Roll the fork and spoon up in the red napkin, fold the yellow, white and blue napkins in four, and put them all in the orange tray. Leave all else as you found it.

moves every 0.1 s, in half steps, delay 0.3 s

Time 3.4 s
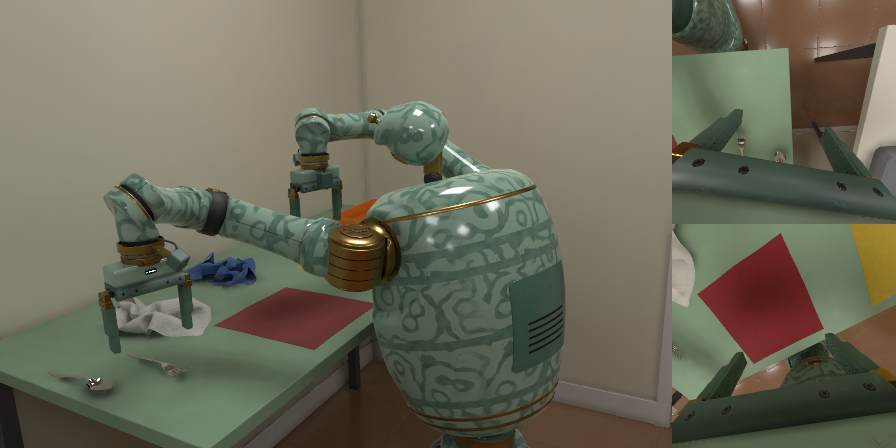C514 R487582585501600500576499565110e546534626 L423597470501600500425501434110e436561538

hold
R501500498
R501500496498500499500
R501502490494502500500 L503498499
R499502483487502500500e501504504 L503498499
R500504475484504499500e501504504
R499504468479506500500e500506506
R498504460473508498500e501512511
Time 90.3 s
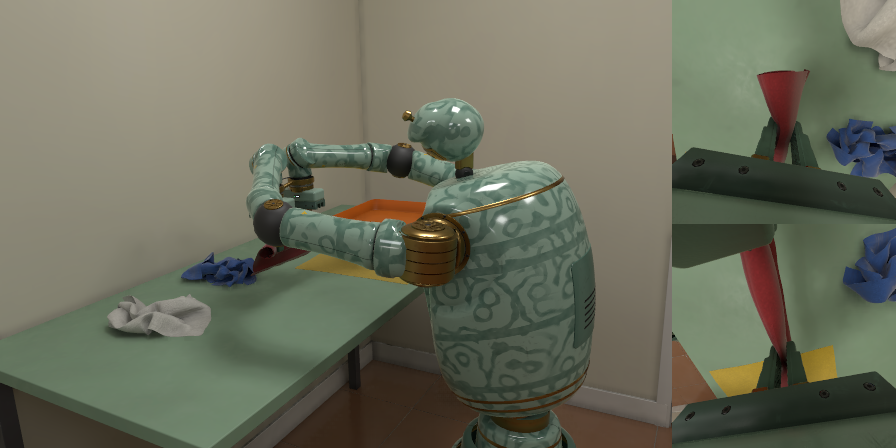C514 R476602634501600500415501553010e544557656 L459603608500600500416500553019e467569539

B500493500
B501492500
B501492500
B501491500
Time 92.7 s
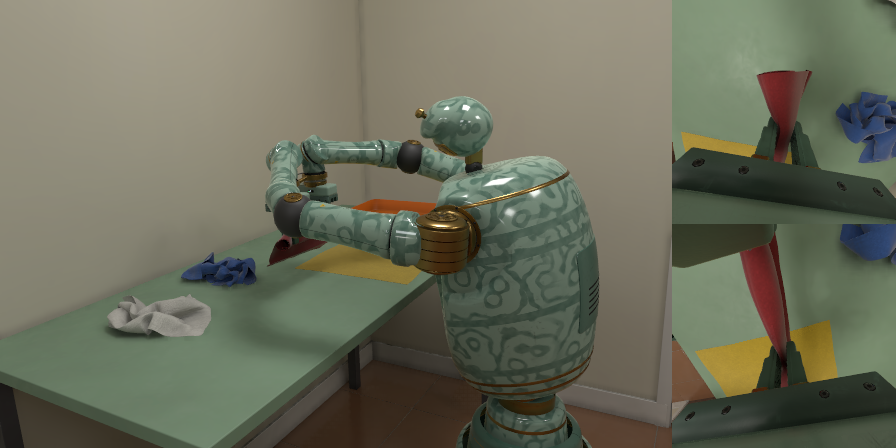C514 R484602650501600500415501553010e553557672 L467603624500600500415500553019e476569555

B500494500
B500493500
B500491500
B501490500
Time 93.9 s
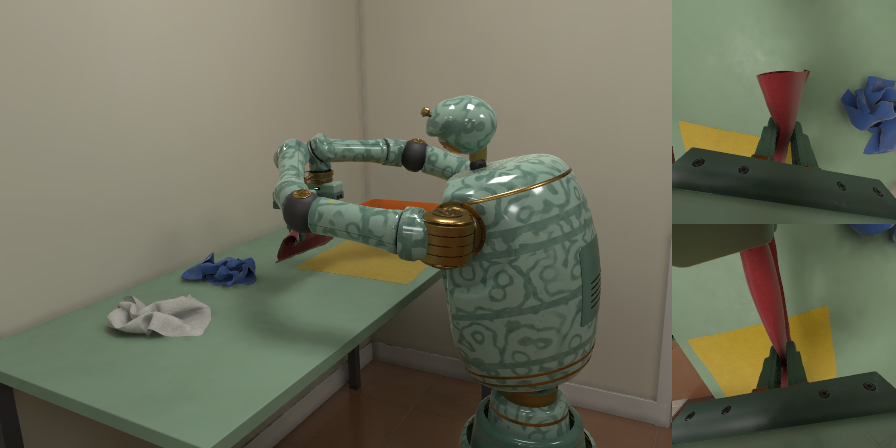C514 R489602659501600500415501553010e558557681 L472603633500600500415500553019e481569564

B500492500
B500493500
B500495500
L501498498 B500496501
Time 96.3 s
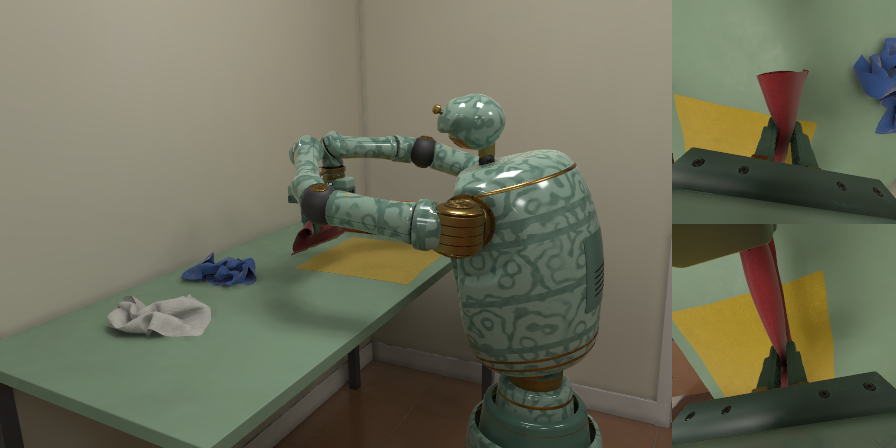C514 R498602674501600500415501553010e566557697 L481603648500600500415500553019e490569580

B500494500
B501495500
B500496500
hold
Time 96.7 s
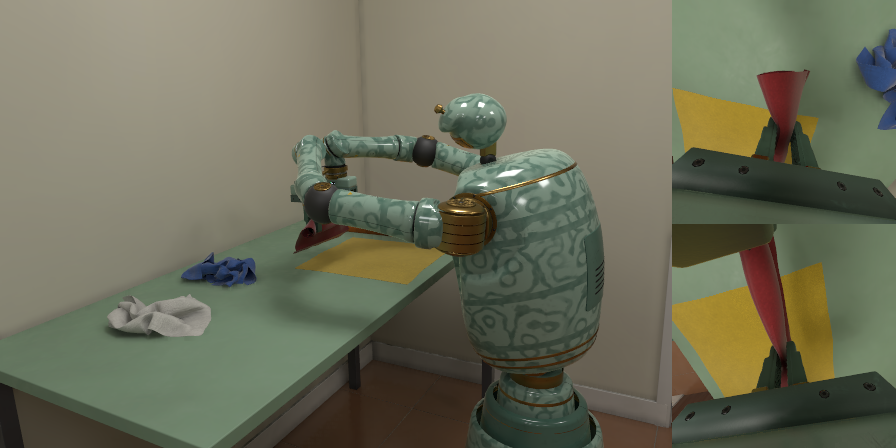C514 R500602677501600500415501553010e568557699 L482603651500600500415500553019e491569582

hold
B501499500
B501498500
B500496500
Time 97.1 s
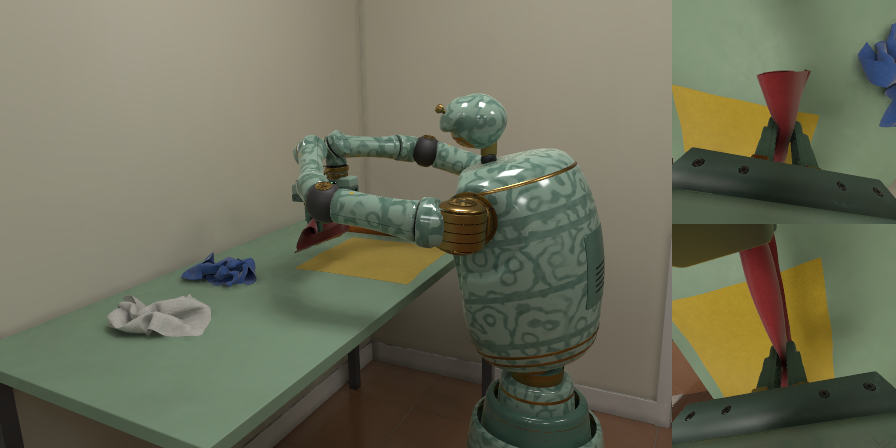C514 R500602678501600500415501553010e568557700 L483603652500600500415500553019e492569583

B500495500
B500494500
B501493500
B501491500
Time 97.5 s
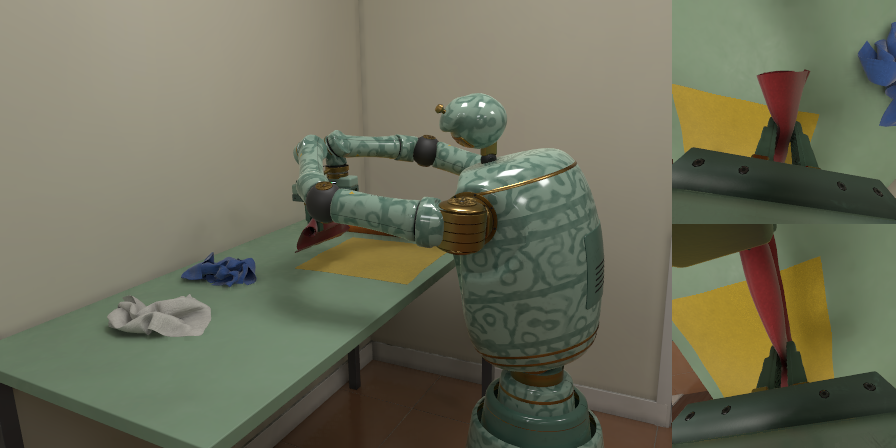C514 R501602679501600500415501553010e569557701 L484603653500600500415500553019e493569584

B500490500
B500490500
B500490500
B501490500
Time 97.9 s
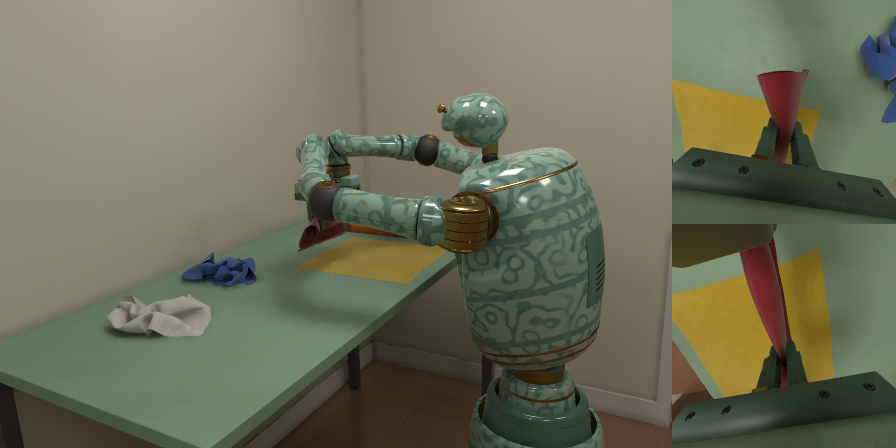C514 R502602682501600500415501553010e570557704 L485603656500600500415500553019e494569588

B501489500
B501489500
B500490500
B500490500
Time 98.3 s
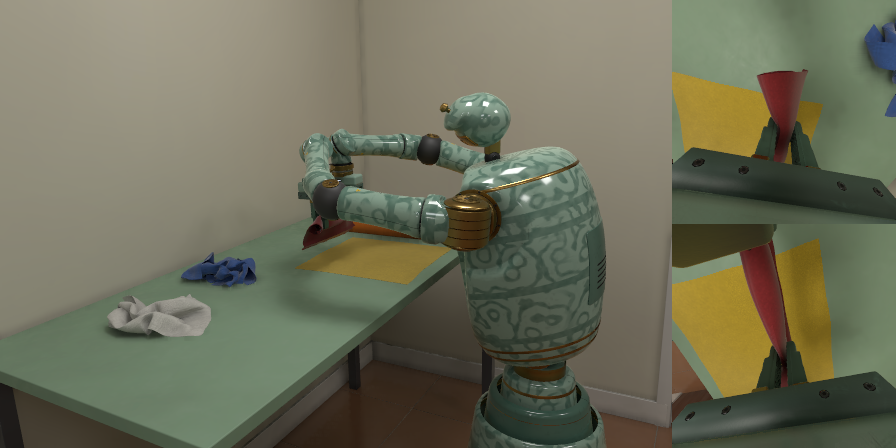C514 R504602686501600500415501553010e572557708 L487603660500600500415500553019e496569591

B501491501
B501491501
B501492500
B500493500
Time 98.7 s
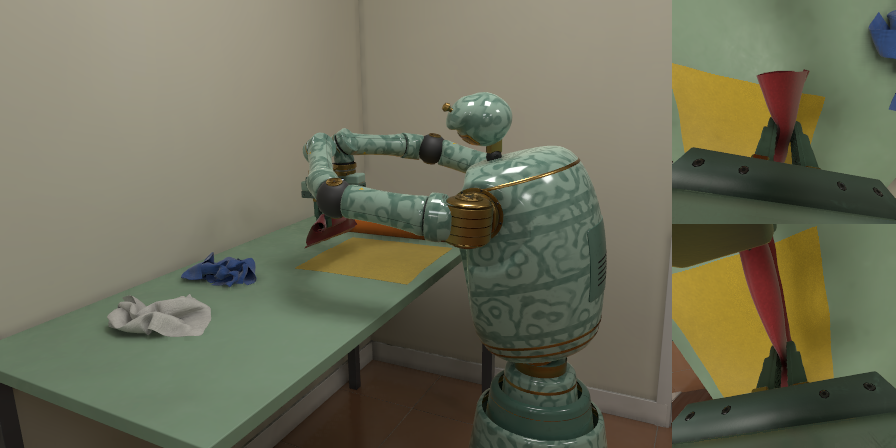C514 R506602690501600500415501553010e574557712 L489603664500600500415500553019e498569595

B500495500
B500496500
hold
B500499500
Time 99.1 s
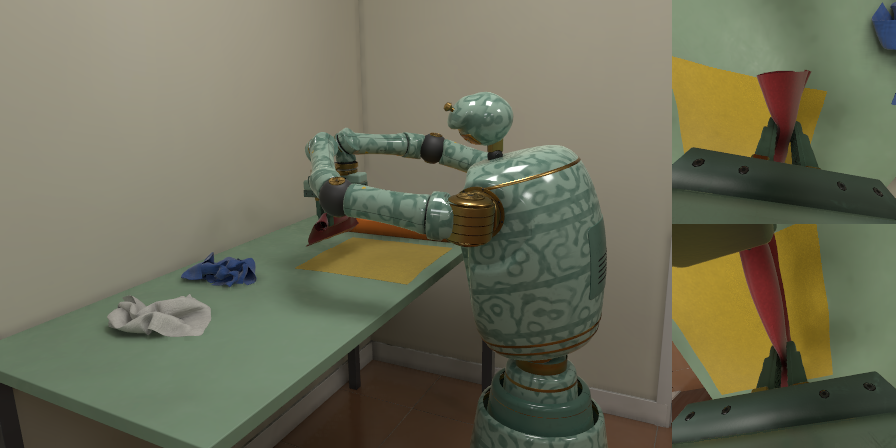C514 R508602693501600500415501553010e576557715 L491603666500600500415500553019e500569598

B500499500
B500498500
B500497500
B500496500
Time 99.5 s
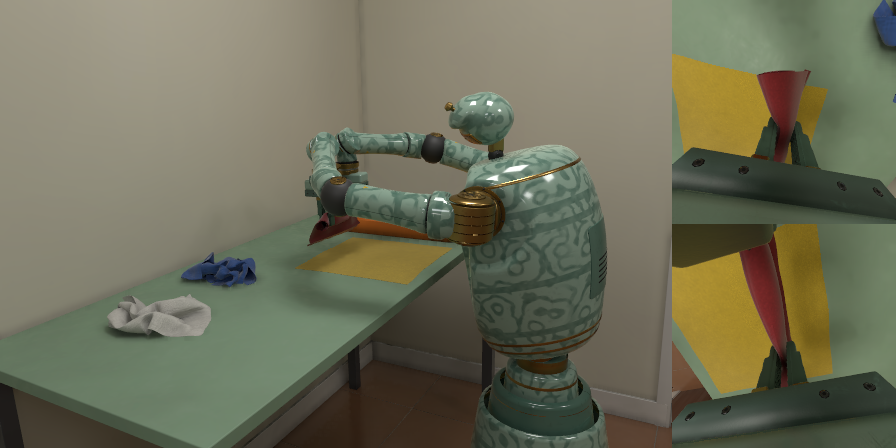C514 R508602693501600500415501553010e576557715 L491603667500600500415500553019e500569598

B501494500
B501493500
B500492500
B500491500
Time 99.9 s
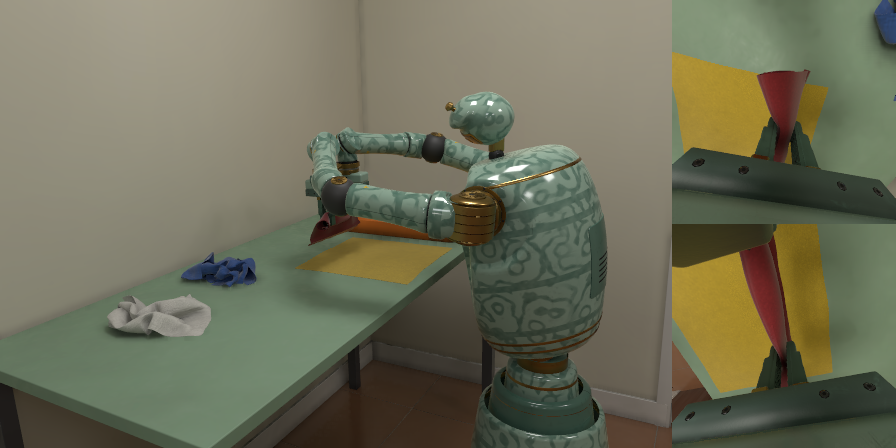C514 R509602694501600500415501553010e577557717 L492603668500600500415500553019e501569600

B501490500
B501490500
B500489500
B500489500
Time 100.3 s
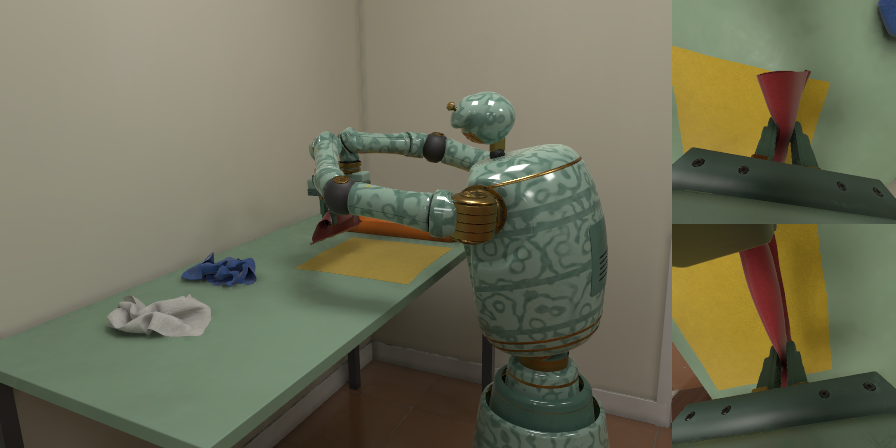C514 R511602698501600500415501553010e579557720 L494603672500600500415500553019e503569603

B501489500
B501490500
B501490500
B500491500
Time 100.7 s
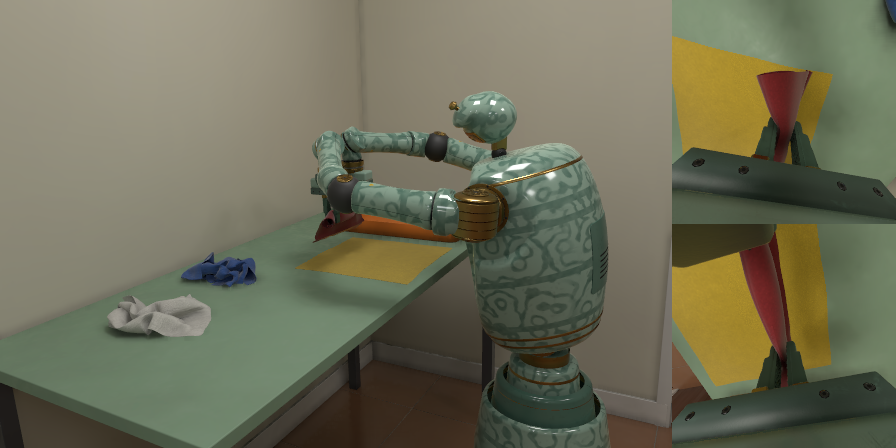C514 R513602701501600500415501553010e581557724 L496603675500600500415500553019e505569607

B500492500
B500493500
B501494500
B501495500
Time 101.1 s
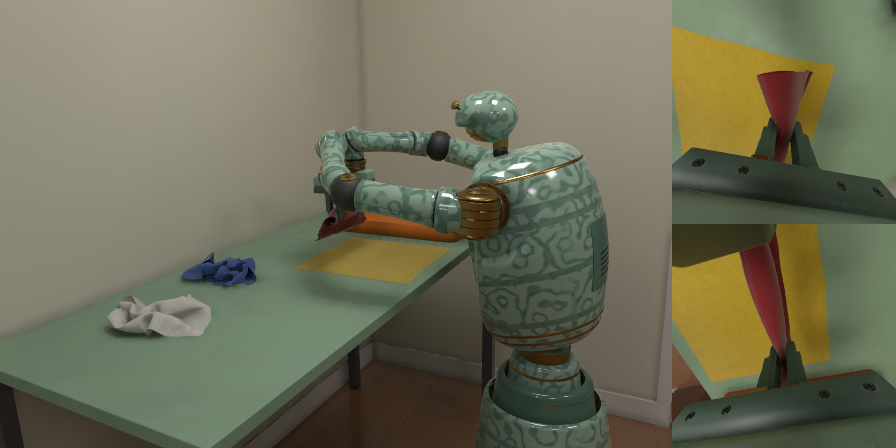C514 R515602705501600500415501553010e583557727 L498603679500600500415500553019e507569610

B500496500
hold
hold
B500499500
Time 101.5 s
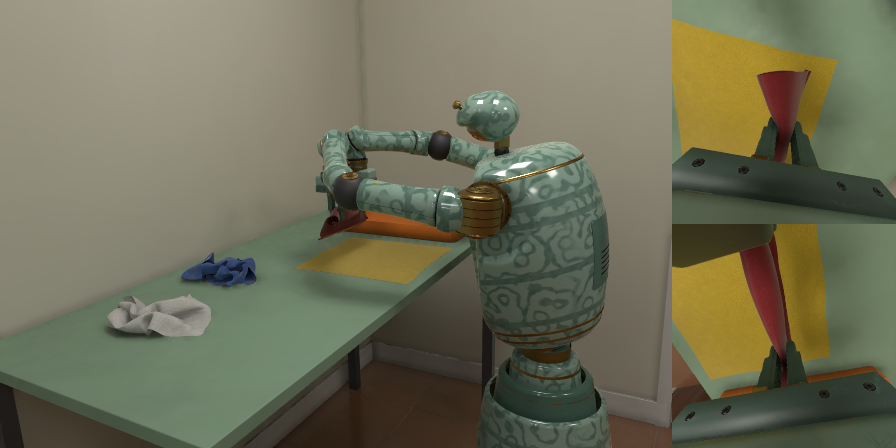C514 R516602707501600500415501553010e584557729 L499603681500600500415500553019e508569612

B500498500
B501497500
B501495500
B500494500
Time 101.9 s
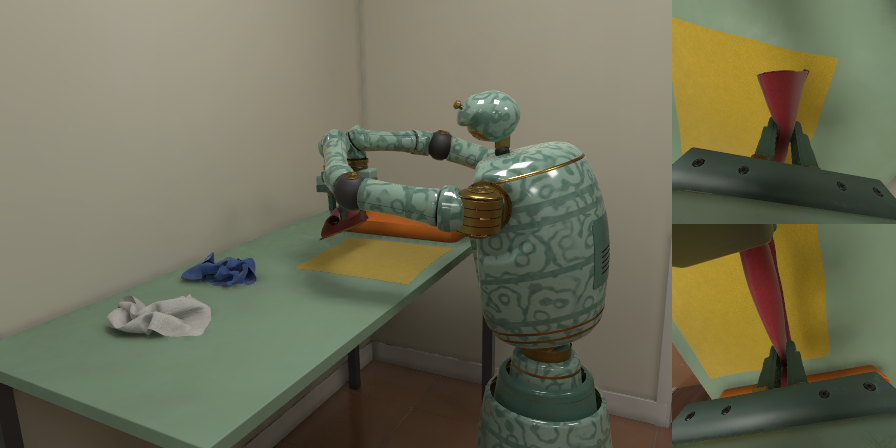C514 R516602708501600500415501553010e584557730 L499603682500600500415500553019e508569613

B500493500
B500492500
B501491500
B501490500
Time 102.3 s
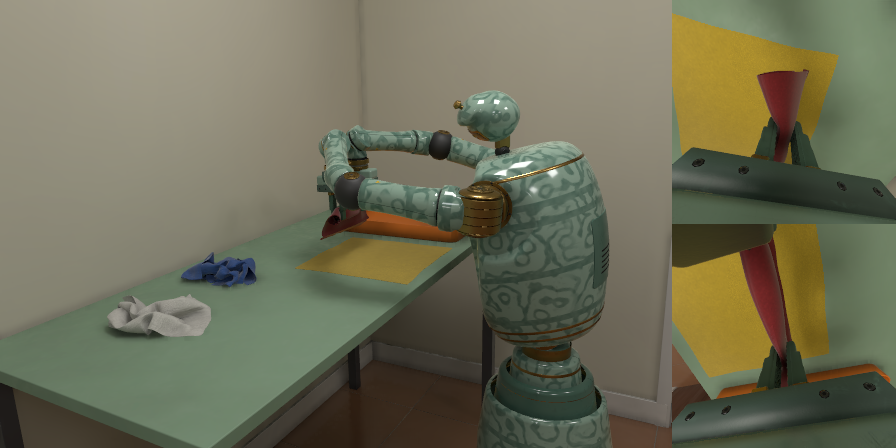C514 R517602710501600500415501553010e585557732 L500603684500600500415500553019e509569615

B501490500
B500490500
B500489500
B501489500
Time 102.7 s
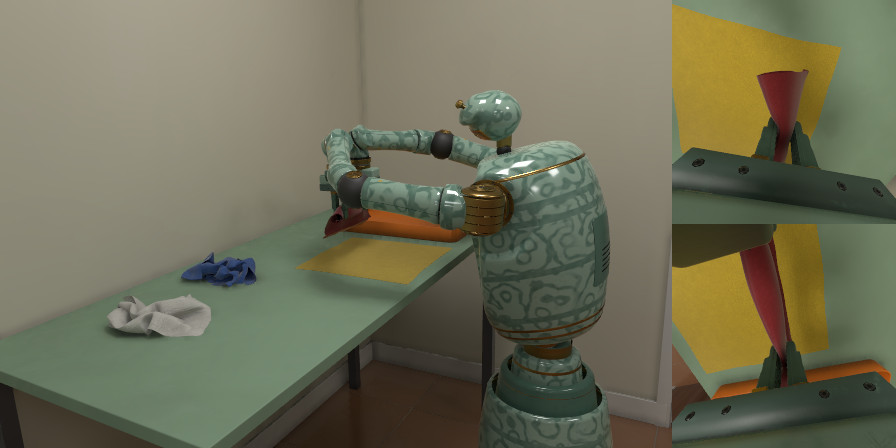C514 R519602714501600500415501553010e587557735 L502603688500600500415500553019e511569618

B501489500
B501490500
B500490501
B500491500
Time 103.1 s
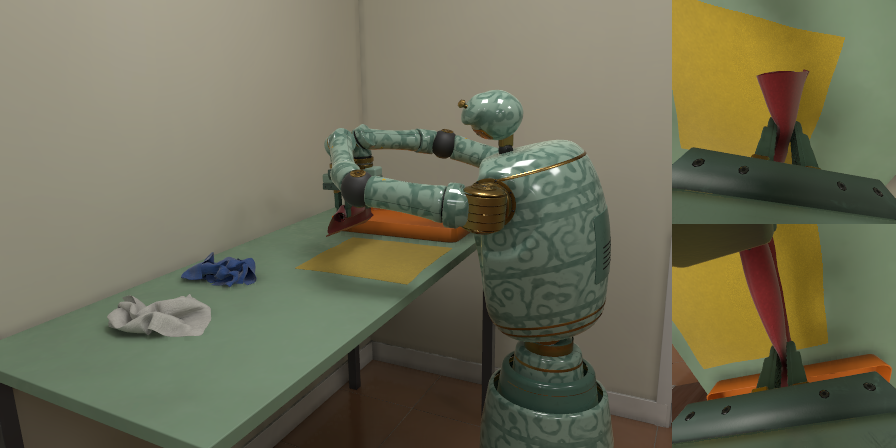C514 R521602717501600500415501553010e589557739 L504603691500600500415500553019e513569622

B500491500
B501492500
B501493500
B500495500
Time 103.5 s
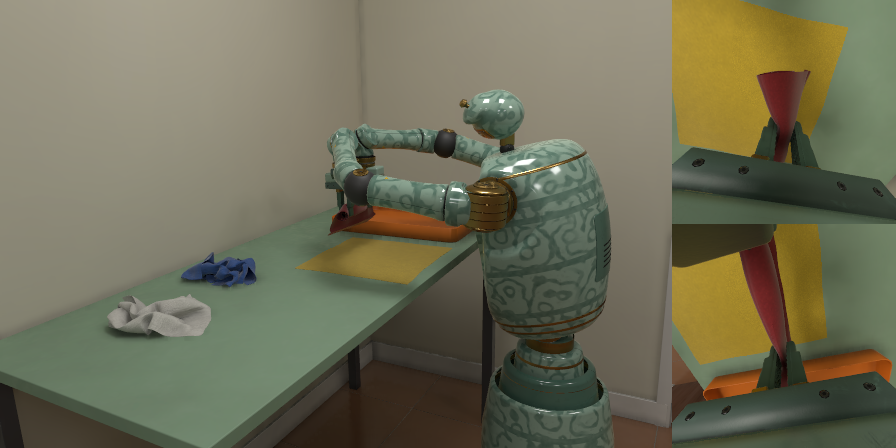C514 R523602720501600500415501553010e591557743 L506603694500600500415500553019e515569626

B500496500
B500497500
hold
hold
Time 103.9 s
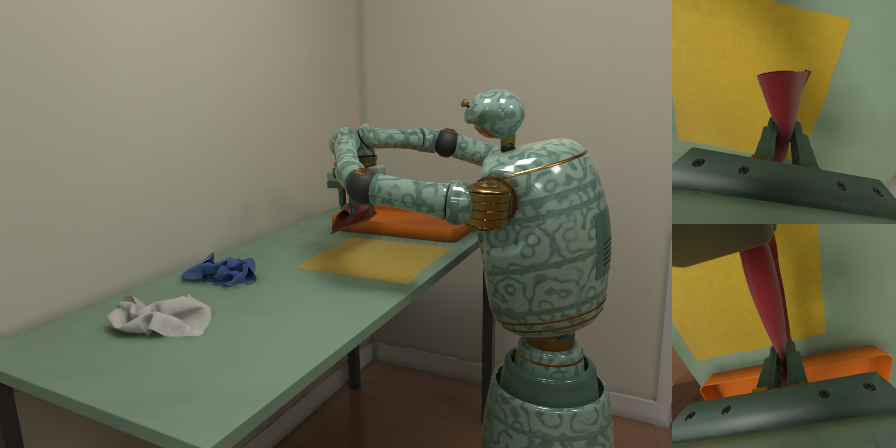C514 R524602723501600500415501553010e592557745 L507603697500600500415500553019e516569628

B500499500
B500498500
B500497500
B500496500
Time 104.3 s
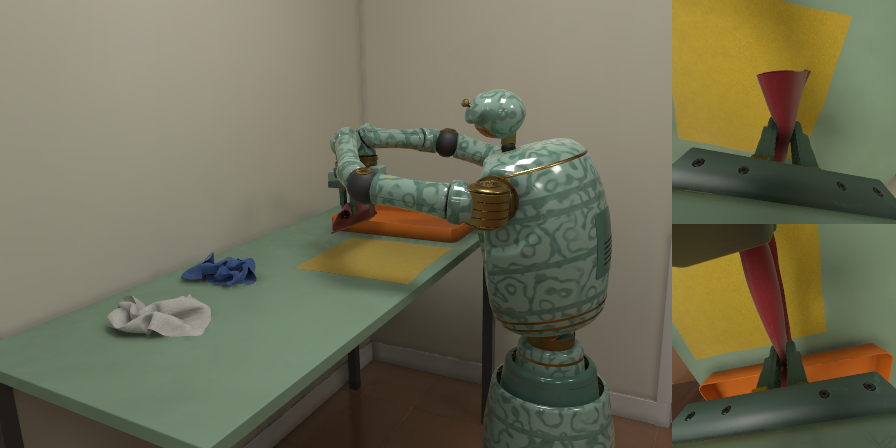C514 R524602723501600500415501553010e593557745 L507603697500600500415500553019e517569628

B501495500
B501494500
B500493500
B500492500
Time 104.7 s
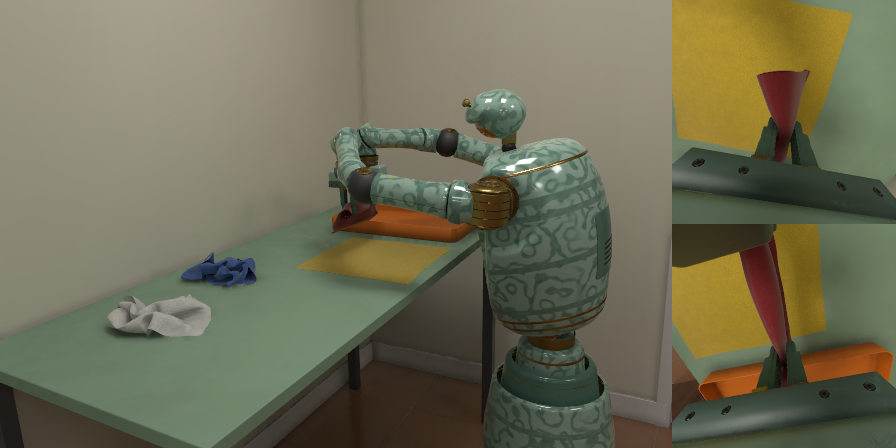C514 R525602724501600500415501553010e593557747 L508603698500600500415500553019e517569630

B501491500
B501491500
B500490500
B500489500
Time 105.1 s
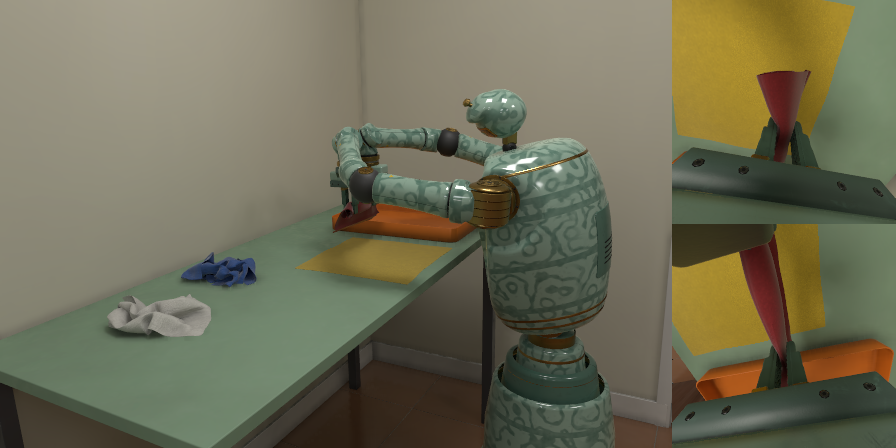C514 R527602727501600500415501553010e595557750 L510603701500600500415500553019e519569633

B501488500
B501487500
B501487500
B501486501
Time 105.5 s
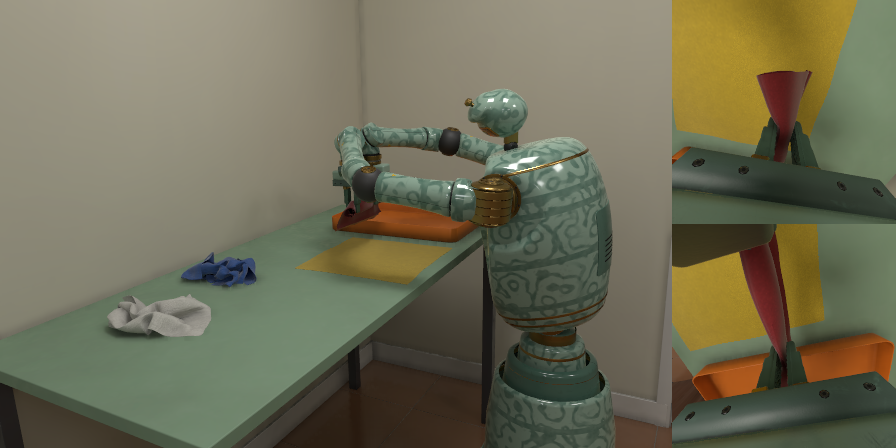C514 R529602731501600500415501553010e597557754 L512603705500600500415500553019e521569637

B501485501
B501485500
B501484499
B501484500
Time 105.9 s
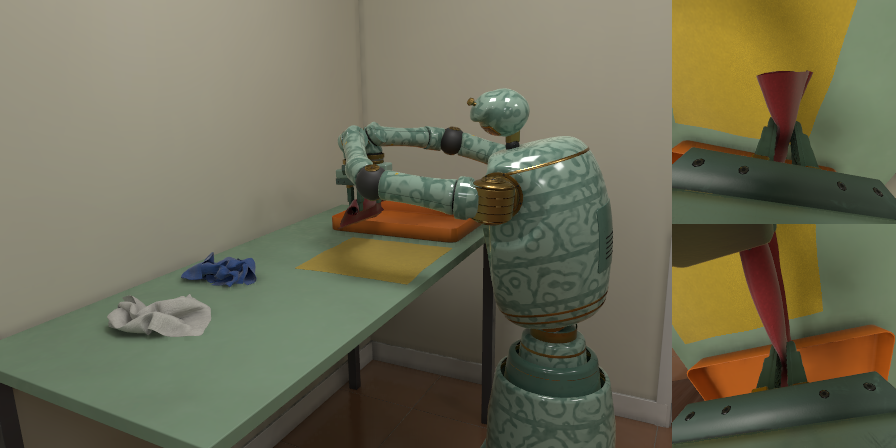C514 R532602737501600500415501553010e600557759 L515603711500600500415500553019e524569642

B500483501
B500483500
B501482500
B502482500
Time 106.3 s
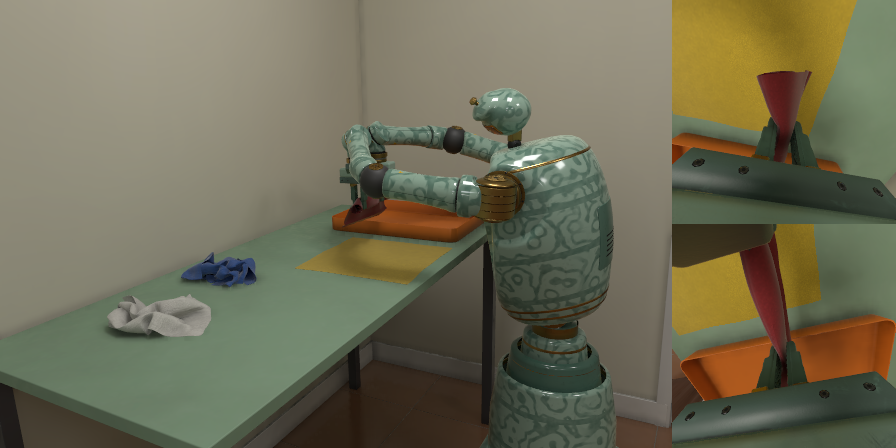C514 R534602742501600500415501553010e603557765 L518603716500600500415500553019e527569648

B501482500
B501482500
B501482500
B501482500
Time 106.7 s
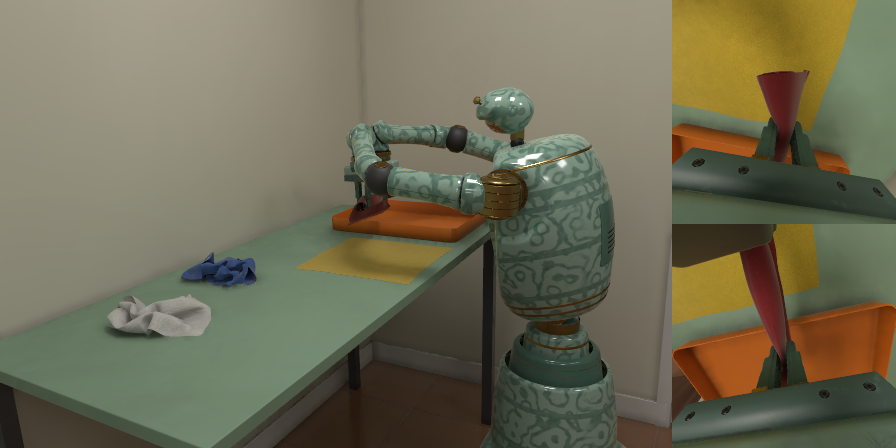C514 R538602749501600500415501553010e607557771 L521603723500600500415500553019e531569654

B501482500
B501482500
B501482500
B501482500
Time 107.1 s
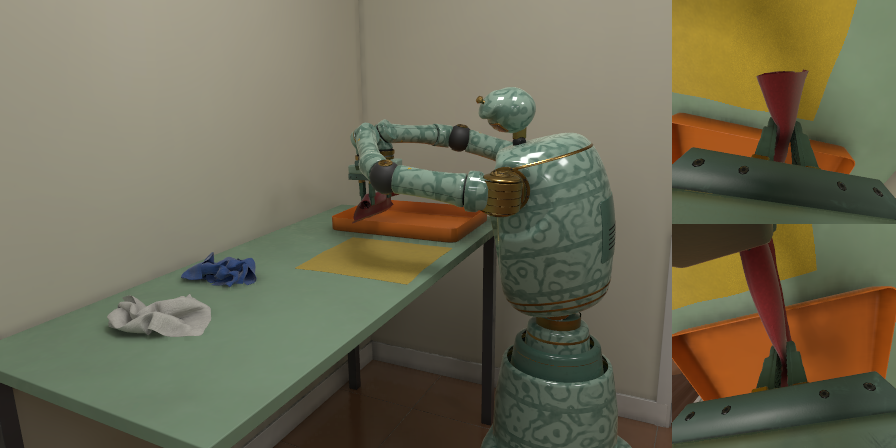C514 R542602756501600500415501553010e610557778 L525603730500600500415500553019e534569661

B501483500
B501483500
B501483500
B501484501
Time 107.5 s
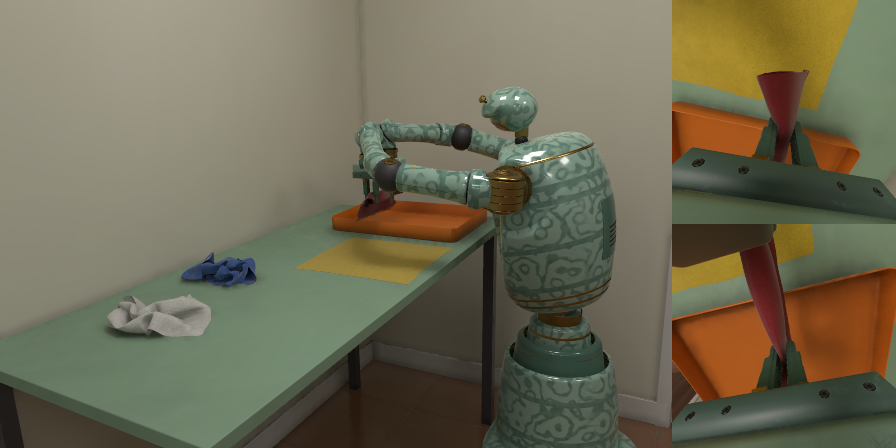C514 R546602763501600500415501553010e614557785 L529603737500600500415500553019e538569668

B501484500
B501484500
B501485500
B500486500
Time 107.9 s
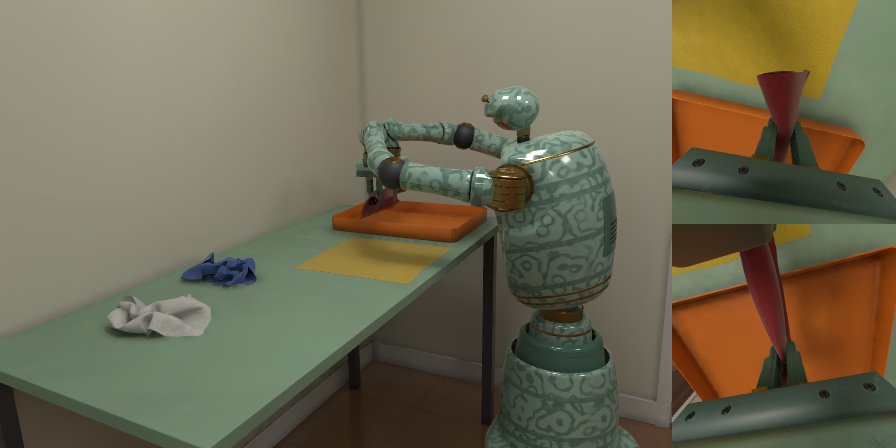C514 R549602768501600500415501553010e617557791 L532603742500600500415500553019e541569674

B500486500
B501487500
B501488500
B501488500
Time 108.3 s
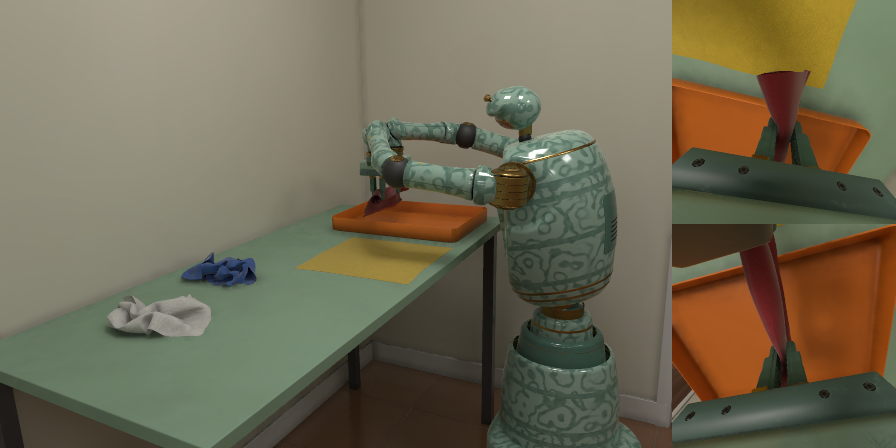C514 R552602773501600500415501553010e620557796 L535603747500600500415500553019e545569679

B501489501
B501490500
B500491500
B500492500
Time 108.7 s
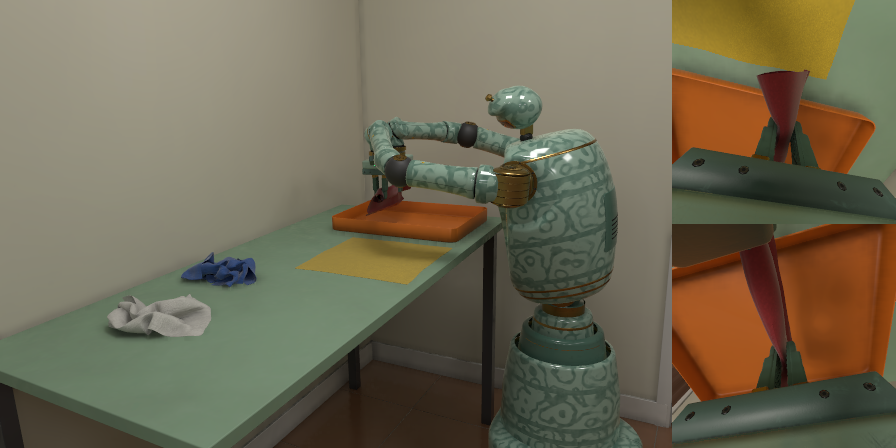C514 R554602779501600500415501553010e622557801 L537603752500600500415500553019e547569683

B500493500
B500494500
B500495500
B501496500
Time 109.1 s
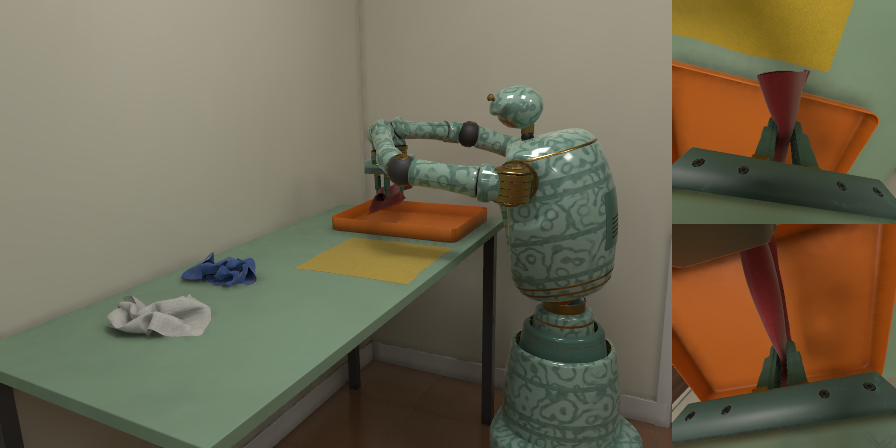C514 R556602781501600500415501553010e624557804 L539603755500600500415500553019e548569686

B501497500
hold
B500499500
hold
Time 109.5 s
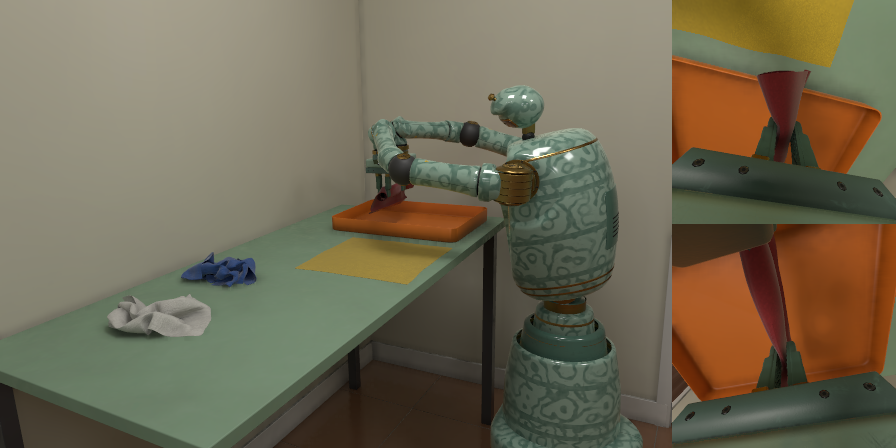C514 R557602783501600500415501553010e625557805 L540603757500600500415500553019e549569688

hold
hold
hold
hold
